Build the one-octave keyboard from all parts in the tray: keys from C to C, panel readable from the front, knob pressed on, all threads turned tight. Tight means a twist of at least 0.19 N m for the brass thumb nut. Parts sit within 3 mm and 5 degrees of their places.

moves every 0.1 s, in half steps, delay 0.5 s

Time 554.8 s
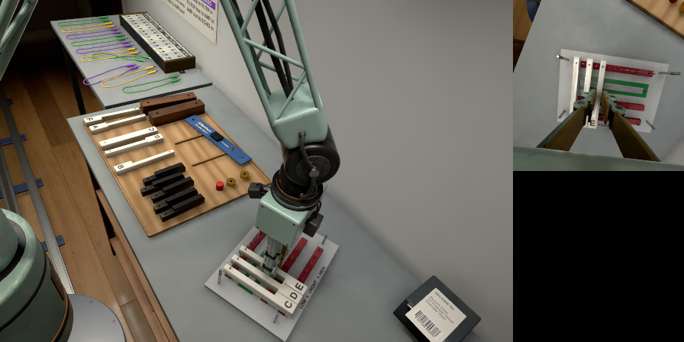C543 R536667351500600500555500584016e472484347

R412494593502482502504
R411498595502476502500
R410500592503472505500
R412500593503472505500
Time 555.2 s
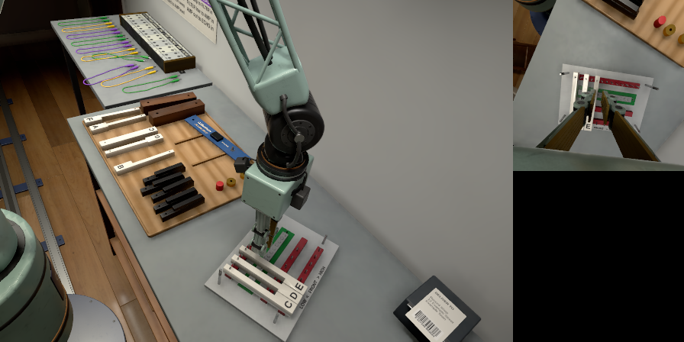C543 R527658361501600500552500585016e461478351

R412500593503472505500
R411502595505472505500
R410502592505472505500
R412500591505472505500
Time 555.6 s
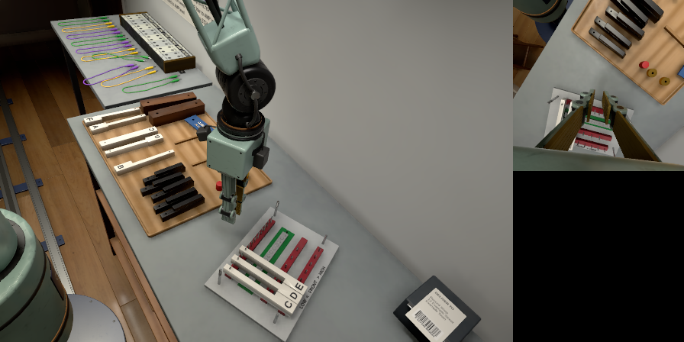C543 R511657379502600498541501591021e449473362

R414500591505472505500
R416500589505474505500
R414502589505474507500
R414502589503472507500
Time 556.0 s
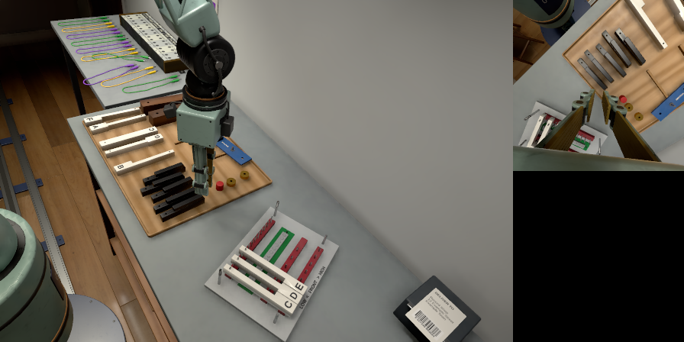C543 R490657401502600498519502598020e439470372

R416502589503472505500
R413502593505472505500
R411500595505472507500
R409500594505472507500
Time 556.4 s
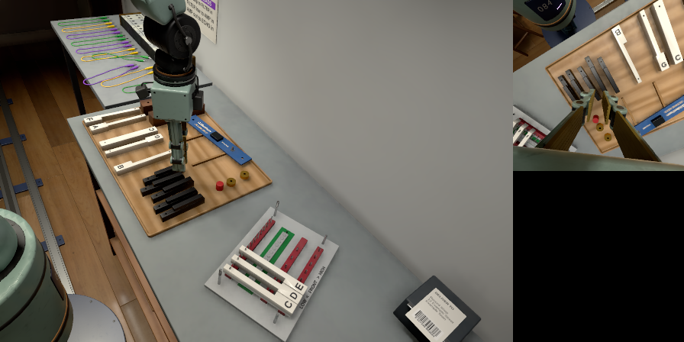C543 R472657420502600498500502600020e429469382

R409502594505472507500
R411502595505472505500
R411502597503472505500
R409502596503476507500
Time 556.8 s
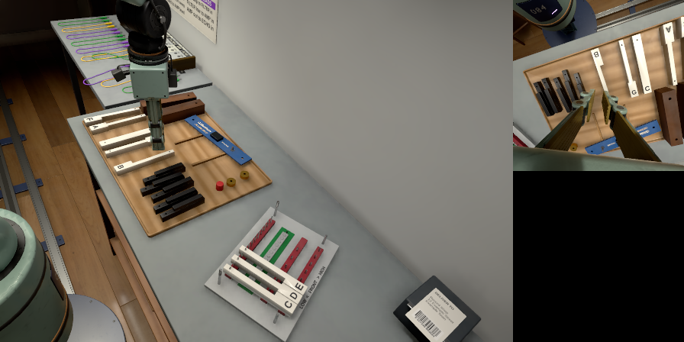C543 R454657439503600498479503598020e420469392

R411506595503480507500
R414510591505484507500
R419516586505490505500
R435524572
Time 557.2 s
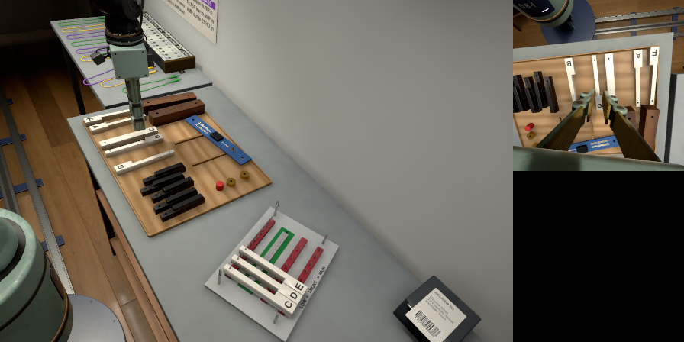C543 R435657458503600498460503592020e410471402

R450532555503498505500
R472534532
R487530514
R497520504
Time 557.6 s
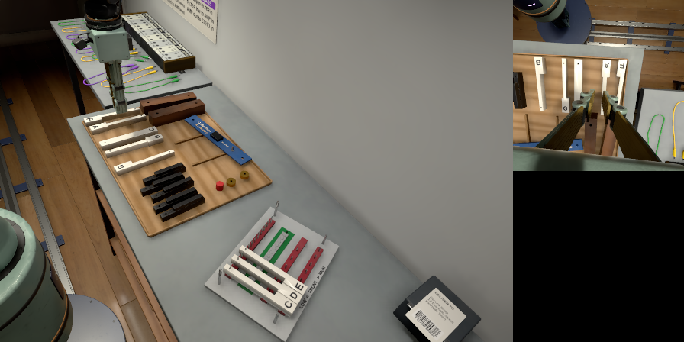C543 R417658478502600498448503585020e401475414

hold
hold
hold
R502504500502500502500
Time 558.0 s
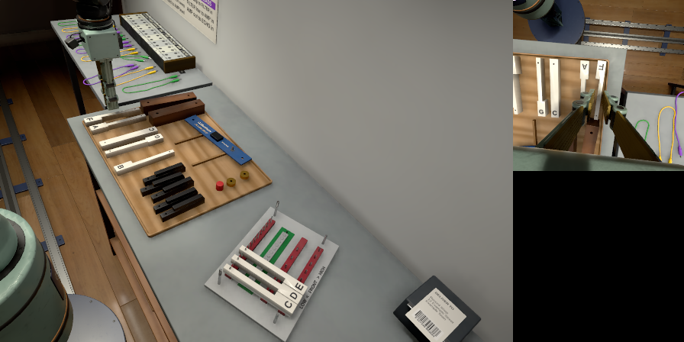C543 R408664487502600498447503585020e396480425

R502510500
R502518500502500500500
R500520500
R500518500
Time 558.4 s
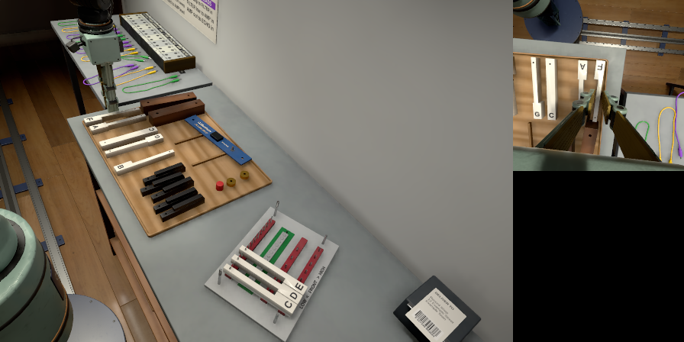C543 R408666488501600499447501585020e397482426

R500516500
R500512500
R500506500
R500502500
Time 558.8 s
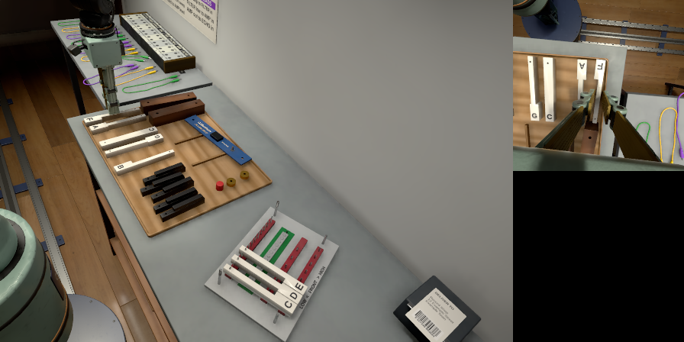C543 R408669488500600500447500585020e398482428

R500502500500500500487
hold
hold
hold
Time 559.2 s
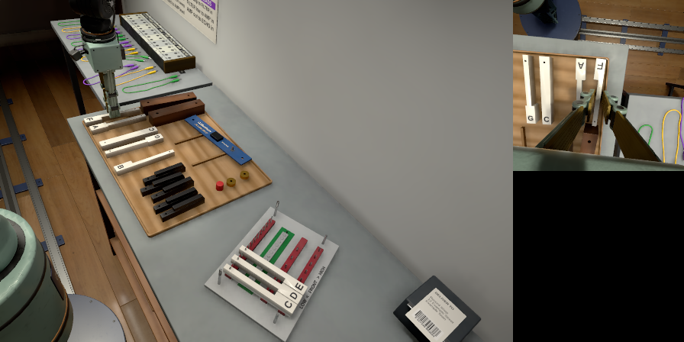C543 R408672488500600500447500585020e398484430

hold
hold
hold
hold
